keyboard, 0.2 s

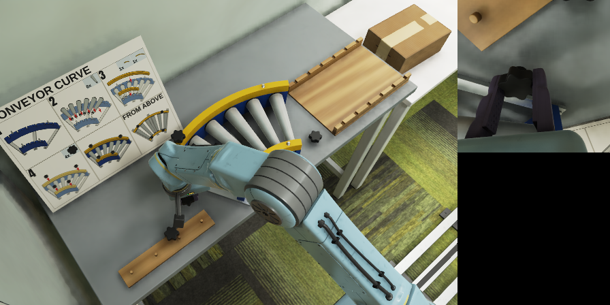R -123 962 434, 0 100 0, -95 0 -31, 31. Base. Camera 993, 0 86 52, 100 0 0

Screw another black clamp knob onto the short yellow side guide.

> d15 r39 w3 q4 x31
